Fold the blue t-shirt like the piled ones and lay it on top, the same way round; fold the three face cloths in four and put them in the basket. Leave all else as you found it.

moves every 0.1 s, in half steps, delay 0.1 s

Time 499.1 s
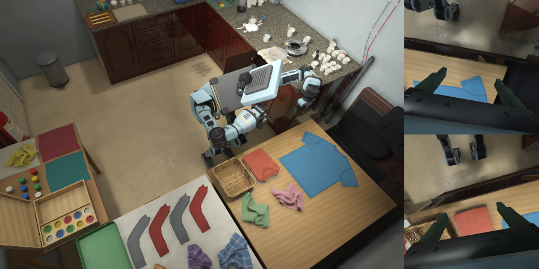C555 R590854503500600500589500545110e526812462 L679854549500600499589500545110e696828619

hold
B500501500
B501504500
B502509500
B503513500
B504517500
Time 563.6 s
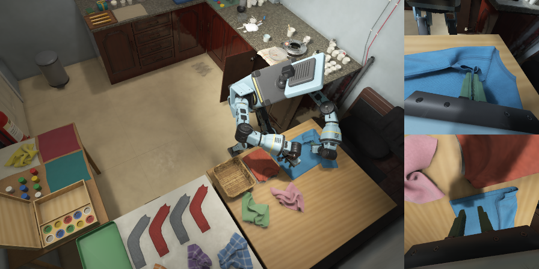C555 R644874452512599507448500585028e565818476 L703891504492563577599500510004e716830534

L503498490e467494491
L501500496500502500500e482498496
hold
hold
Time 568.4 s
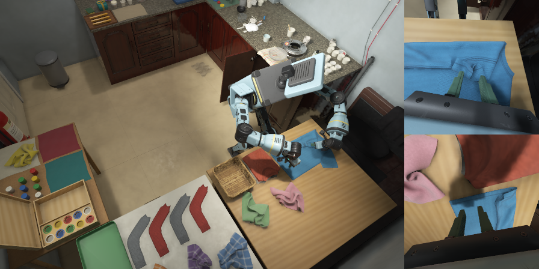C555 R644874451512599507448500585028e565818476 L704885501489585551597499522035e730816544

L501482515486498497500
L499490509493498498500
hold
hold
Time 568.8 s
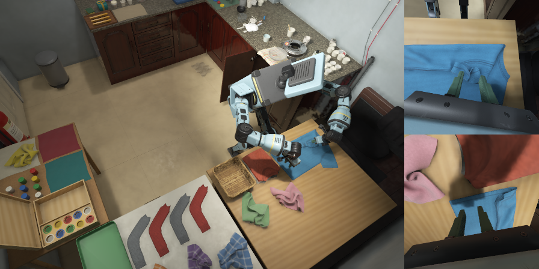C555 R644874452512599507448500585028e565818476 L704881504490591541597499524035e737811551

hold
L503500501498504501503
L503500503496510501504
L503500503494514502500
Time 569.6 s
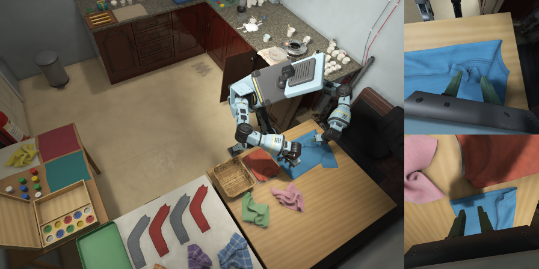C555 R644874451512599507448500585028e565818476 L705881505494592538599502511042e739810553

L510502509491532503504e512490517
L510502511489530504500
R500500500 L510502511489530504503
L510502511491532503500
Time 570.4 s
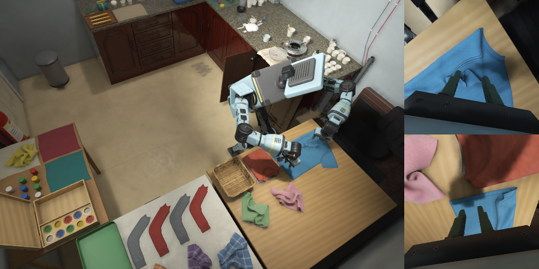C555 R644874451512599507448500585028e565818476 L710883510503597523593505464049e747809561

L513506512491532503500
L511506513491532503500
L511508513489530504505
L511510513489530506500
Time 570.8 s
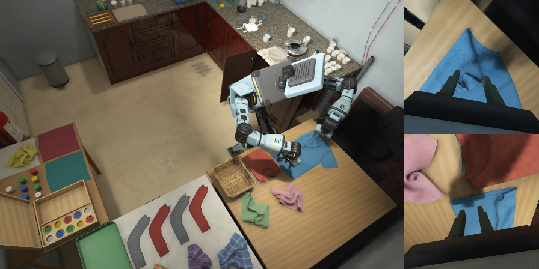C555 R644874451512599507448500585028e565819476 L712884513505599514582504443053e751809567

L514512514491530505500
L514522514494530507500e520510527
L511532513494528507504
L510534511496524506500
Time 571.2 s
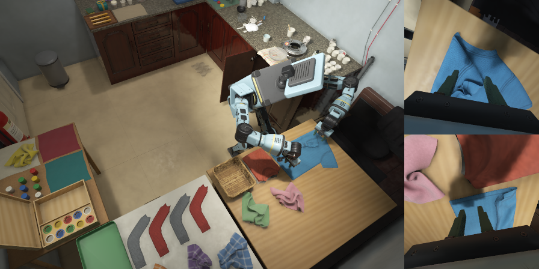C555 R644874451512599507448500585028e565818476 L715887516503600506567502425058e756812573

L510532511498520505503
L507524508498516505500
L505518507498510505500
L503510503499506503500
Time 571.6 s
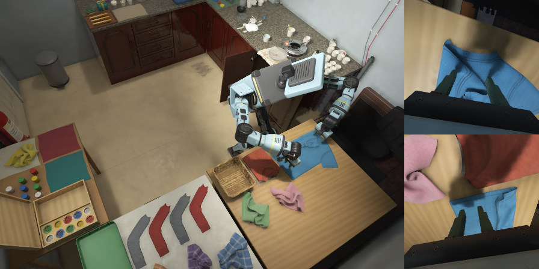C555 R644874451512599507448500585028e565818476 L717894518499600503554503416065e760816577

hold
hold
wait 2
L500502500
hold
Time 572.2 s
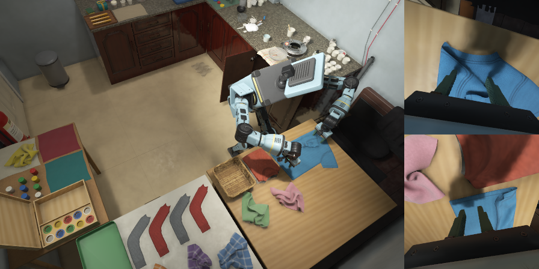C555 R644874451512599507448500585028e565818476 L717895518498600502552503414065e760817578

L500504500
L500504500
L500504500
L498504501
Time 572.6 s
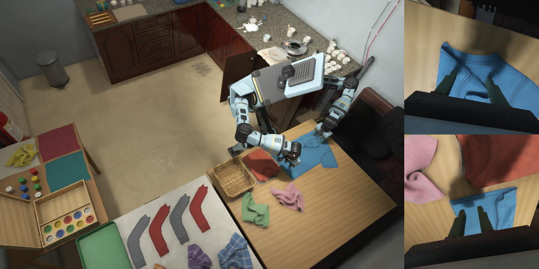C555 R644874451512599507448500585028e565818476 L717896518498600502552503414065e760818578

L498504501
L500504500
hold
L500504500
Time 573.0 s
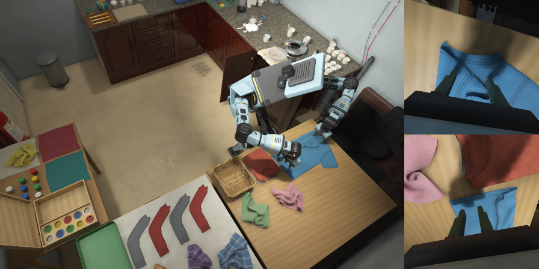C555 R644874451512599507448500585028e565818476 L717897518498600502552503414065e760818577

hold
L500502500
hold
hold
L500502500
hold
L500504500
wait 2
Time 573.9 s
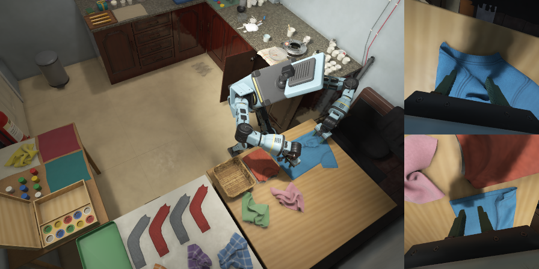C555 R644874451512599507448500585028e565818476 L717897518498600502552503414065e760818577

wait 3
L501504502500500500506
L499504503
L498502505500500500506
L496502508
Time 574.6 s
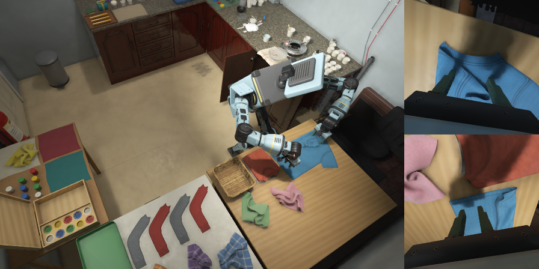C555 R644874451512599507448500585028e565818476 L717897518498600502552503414071e760818577

L496504508500500500506
L496502506
L496502506500500500506
L496504508
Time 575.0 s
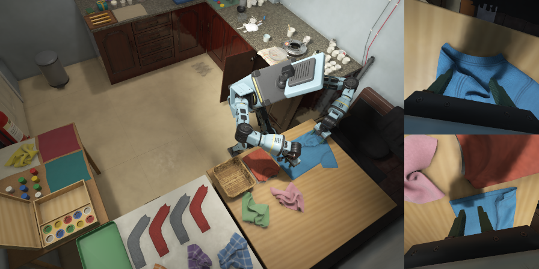C555 R644874451512599507448500585028e565818476 L716897520498600502552502414082e761818578

L498502507500500500506
L496502508
L496504506500500500506
L496502506
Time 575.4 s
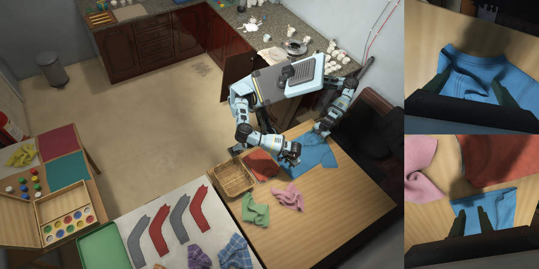C555 R644874451512599507448500585028e565818476 L716897521498600502552502414094e761818579

L498502507502500499506
L498504507
L496502506500500500505
L496502508
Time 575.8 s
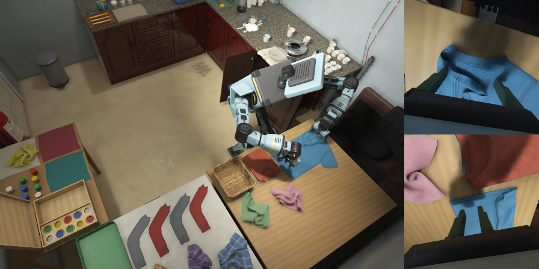C555 R644874451512599507448500585028e565818476 L715897522499600502552502414105e761818579

L498504505
hold
hold
hold
L500494500
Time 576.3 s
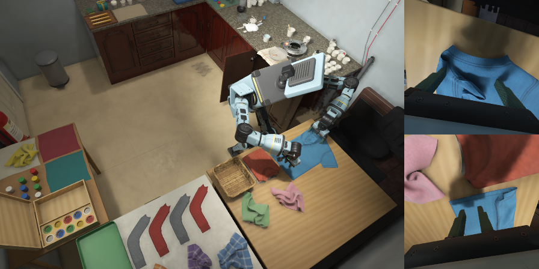C555 R644874451512599507448500585028e565818476 L714897523499600501552502414110e761818579

L498486501
L497476499
L495470498500500500480
L489466498500502500500
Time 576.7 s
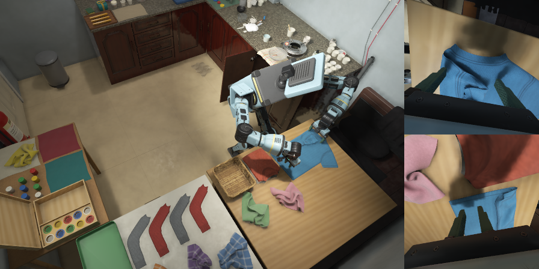C555 R644874451512599507448500585028e565818476 L714894523499600502552502414109e761817580

L483464500499504498468
L475468503497506499500
L472474504497506499474
L468484501500508500500e488484485
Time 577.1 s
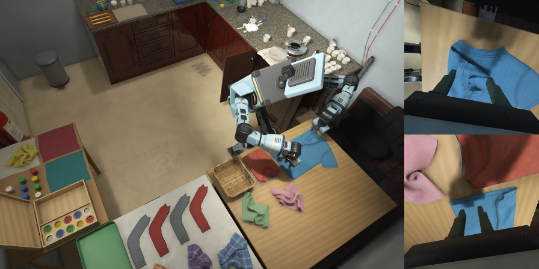C555 R644874451512599507448500585028e565818476 L710887523500600501549501413063e760814579

L468492499500508500475e484486478
L465496498500508500500e485490478
L465496498500506500484e485492478
L470500498500506500500
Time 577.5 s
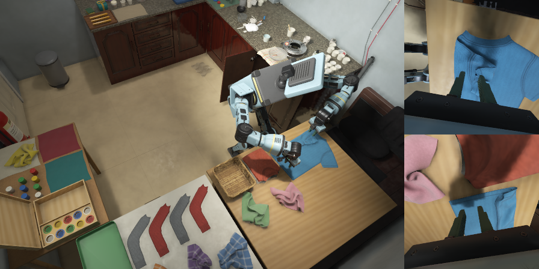C555 R644874451512599507448500585028e565818476 L702885523500600500544500410023e757811575

L478500497
L489500500
hold
L500500500
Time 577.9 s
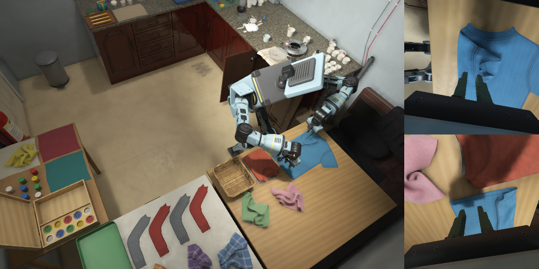C555 R644874451512599507448500585028e565818476 L699885523500600500542500409020e755810572

hold
L500502500500502500493
L498508501498504501500
L496516501498506501500
L496524501497510499500
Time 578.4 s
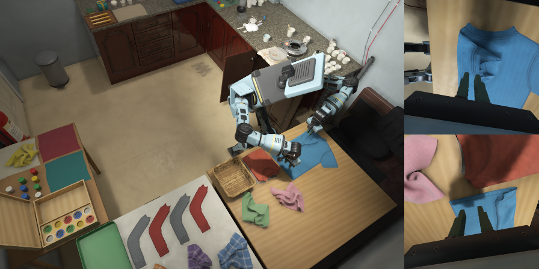C555 R644874451512599507448500585028e565818476 L698885523500600500540500409013e755811572

L496528501495512498500
L496530501495512498500
L496530501496512499500
L496526501496510499500
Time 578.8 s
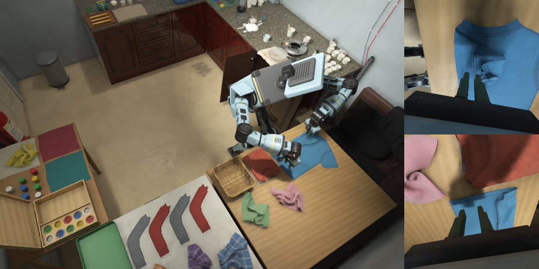C555 R644874451512599507448500585028e565818476 L698891523501600497533497406013e755813570

L498520501496508499500
L498512501e497498497
Le497494499
hold
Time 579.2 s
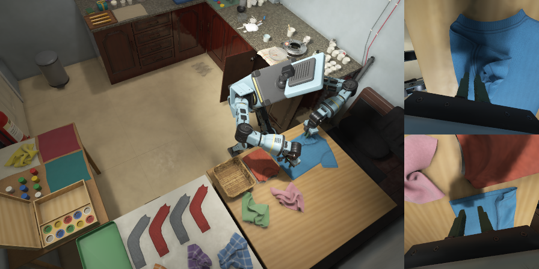C555 R644874451512599507448500585028e565818476 L697896523501600494527494404013e755815570

hold
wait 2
L500502500
L500504500
L500504500
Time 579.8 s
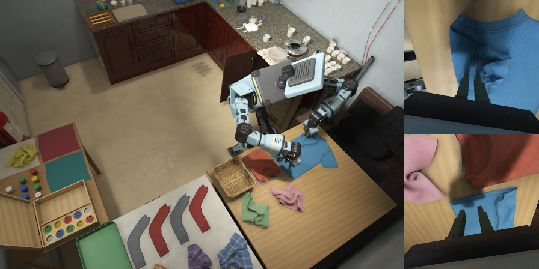C555 R644874451512599507448500585028e565818476 L697896523501600494527494404013e755815570

hold
L500502500
L500504500
L500504500
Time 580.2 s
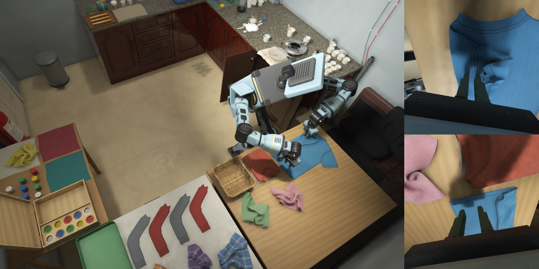C555 R644874451512599507448500585028e565818476 L697896523501600494528494404013e755815570

L500504500
L500504500
L500504500
hold
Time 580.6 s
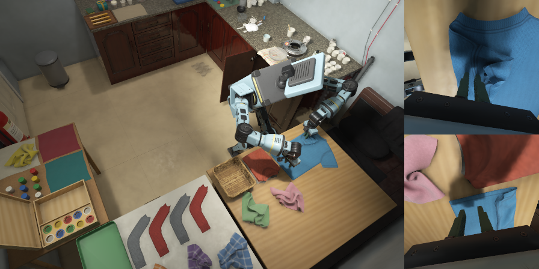C555 R644874451512599507448500585028e565818476 L697897523501600494528494404013e755816569

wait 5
L501502497499500498507
L502502495
L502502493500500500509
L502502493
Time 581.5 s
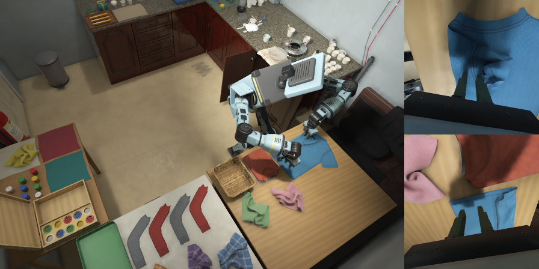C555 R644874451512599507448500585028e565818476 L697897523502600494527494404020e755816569

L502502493500500500507
L503502490
L504502492500500500507
L504502492
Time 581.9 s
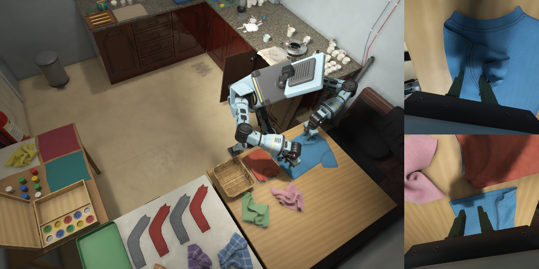C555 R644874451512599507448500585028e565818476 L698897521501600494527494404034e755816568

L502502493500500500507
L503502490
L503502490500500500507
L504502492
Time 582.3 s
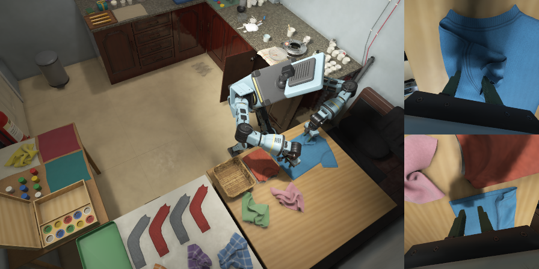C555 R644874451512599507448500585028e565818476 L698897519501600495527494404048e754816568

L502502493500500500507
L502502493
L502502493500500500507
L503502490
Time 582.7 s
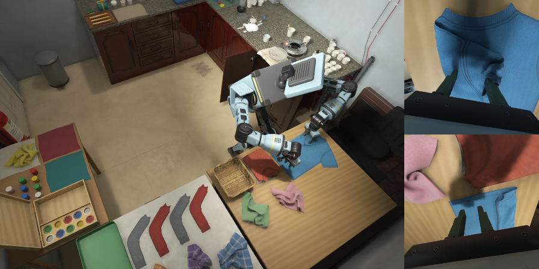C555 R644874451512599507448500585028e565818476 L699897518501600495528495404062e754817567

L504502492499500498507
L504502492
L504502492500500500507
L504502492
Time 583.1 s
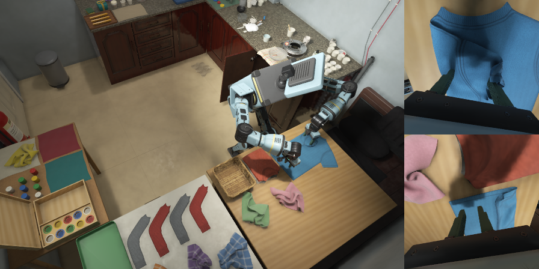C555 R644874451512599507448500585028e565818476 L699897516502600495527494404076e754817567

L504502492498500501507
L503502490
L504502492499500498507
L504502492
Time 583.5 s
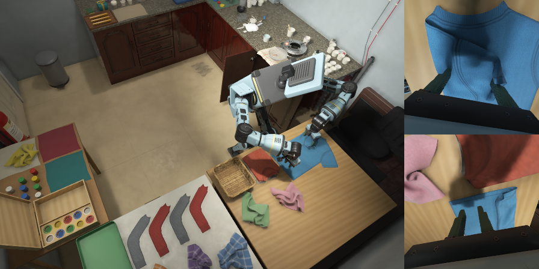C555 R644874451512599507448501585028e565818476 L700897514501600494527494404090e754817566

L504502492500500500507
L503502490
L502502493498500501506
L501502491
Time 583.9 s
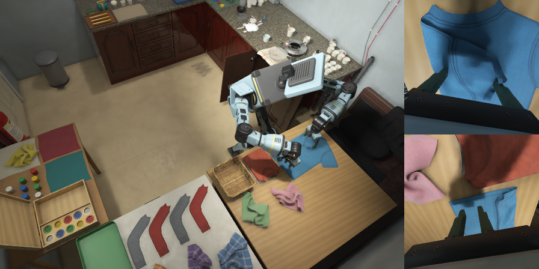C555 R644874451512599507448500585028e565818476 L700897513501600495527495404103e753817566

L502502493
hold
hold
hold
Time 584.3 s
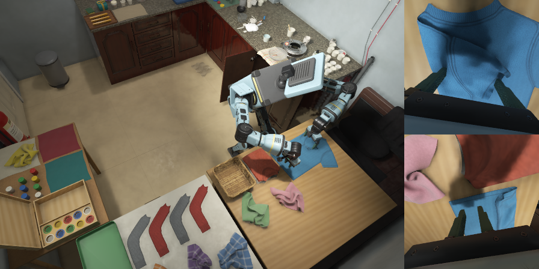C555 R644874451512599507448500585028e565818476 L700897512501600495527495404109e753818565

R501502497501500502500 L502496499499500498500
R505506496 L502488499499498498500
R509510495499500503500 L500480500
R510512492497500503500 L500474500499498498500
R511516490498500505500 L504470499500494500500
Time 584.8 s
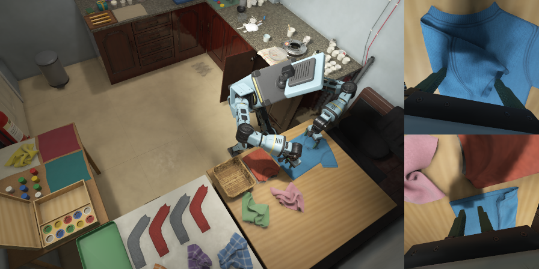C555 R645876451511599507448500585028e567819475 L700894512501600495528494404109e753816566

R514520486498498505500 L508468493502492499489
R516520486499498504500 L523468475503490501500
R517520483499500504500 L535470457503486501478e495490498
R517522481499500504500 L550472439504484501500e489496487
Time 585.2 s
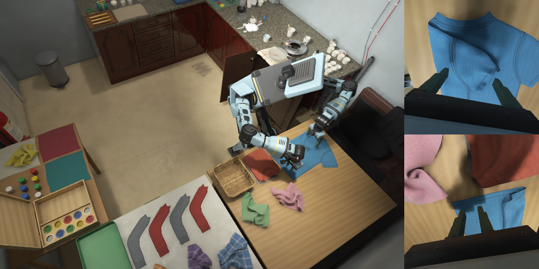C555 R648879448507600506447499585028e573820475 L703887509502600496533495406098e753814567

R517522483498500505500 L556476426504484501488e484500478
R516522486 L555484424503484503500e482508473
R515522488499498503500 L553490430503486501488e478510468
R513524489499498503500 L547498436503486501500e475512467
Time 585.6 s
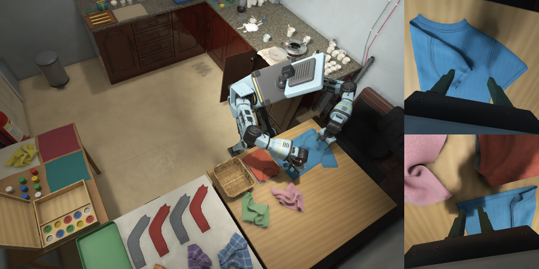C555 R651884444504600505447498585028e580823475 L714882495501600499545499411074e750814563

R513522489499500503500 L540506441500488500489
R512524491499500504500 L538516446500488500500
R512522491 L538520446500488500488
R512524493497500503500 L537528448502490499500
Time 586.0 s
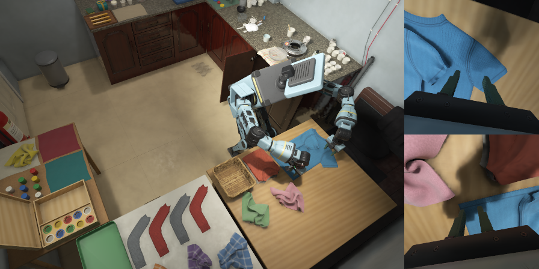C555 R654889442501600504446497584028e585826475 L724883481500600500553501415052e745818555

R511524494497500503500 L533534450502490499488
R509522497 L528536456500490500500
R507518495499500503500 L524534461500492500500
R506514498 L518526472499494498500
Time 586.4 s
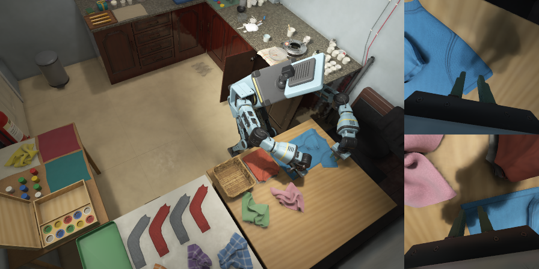C555 R656894441499600503446497584028e589829475 L731890471499600502559502420028e737826546

R504510499 L512520481499496498500
hold
R500502500 L501504497
hold
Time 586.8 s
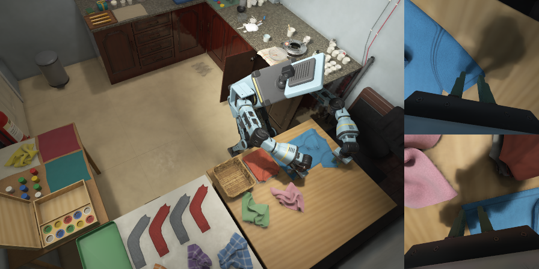C555 R657896440498600503446497584028e591830476 L734894466499600502562502422028e731831542

hold
R500502500 L504502499
R501504497 L505506496
R503508497500498500500e505500502 L507508495
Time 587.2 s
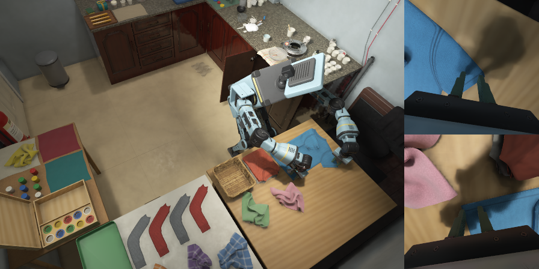C555 R657896441498600503446497584028e591830475 L735895466499600502562502421028e731831542

R503508497e507500502 L507510495501500502500
R503506497e505498502 L508508497
R502506499e503500501 L506508498
R502504499
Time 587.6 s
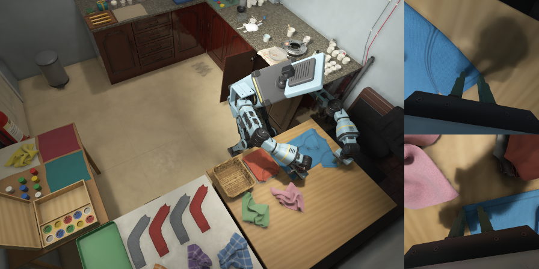C555 R658898440498600502445497584028e592830476 L736896465498600502562503422028e729833541

hold
hold
hold
L502502499
R500504500 L500504500
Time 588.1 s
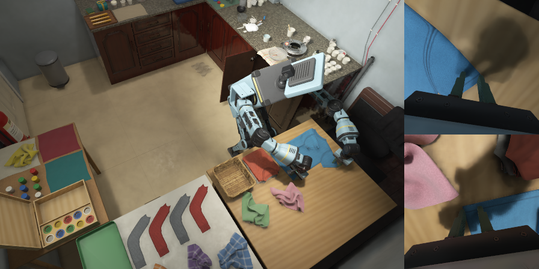C555 R658898440498600502445497584028e593830476 L736897465498600502562503421028e729834540

R500506500 L498506501
R500508500 L500506500
R500508500 L500508500
R500508500 L500508500
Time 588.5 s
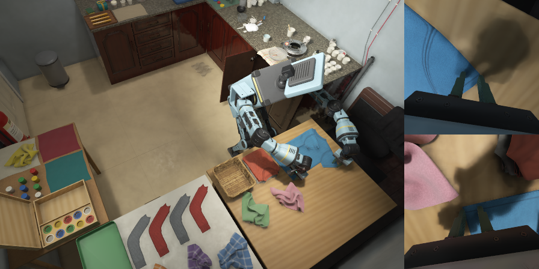C555 R658899440499600502445497584027e593831476 L736898465498600502562502421027e729834540

R500510500
hold
L500508500
R500508500
R498508501500500500495 L500508500501498502495
R499508503 L499508503
R497508503500500500496 L497508503502500499490
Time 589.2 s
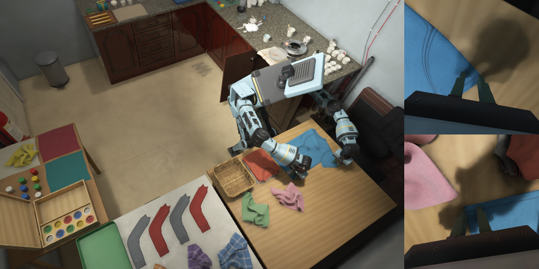C555 R658899440499600502446498584023e593831476 L736898465498600501563502422023e729835540

R497508503 L498508505
R497508503501500502496 L498508505500500500497
R496508506 L498508505501500502500
R496508506500500500496 L498508505503500501497
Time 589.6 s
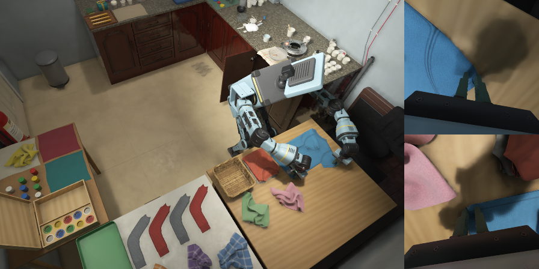C555 R657899441498600502446498584015e592831476 L736898466499600501563501422015e731834542

R495508504502500499500 L495508504
R497508503503500501497 L495508504502500499496
R497508503 L496508506
R497508503500500500497 L498508505501502502497
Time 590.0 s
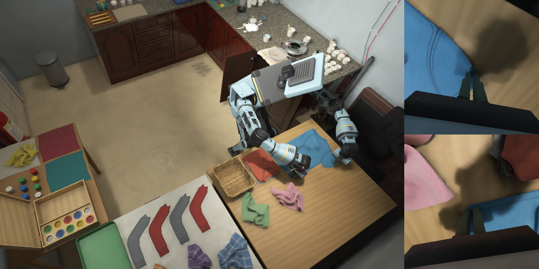C555 R657899442499600502446497584009e591830475 L735898466499600501563502422007e731833542

R495508504 L498508505
hold
L499508503502500499500
R498508501
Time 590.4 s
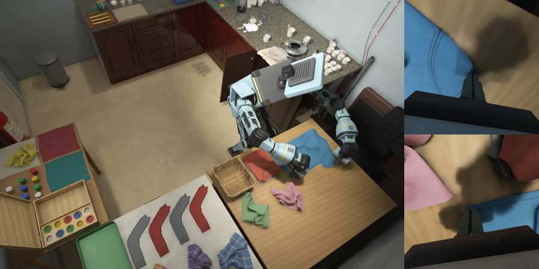C555 R656899442499600502446498584004e590830475 L735898467498600501562502422002e733833543

hold
hold
hold
hold
hold
hold
hold
hold
hold
L499510503
hold
L499508503
R498510501
hold
R498508501
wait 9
R498510501 L500510500
hold
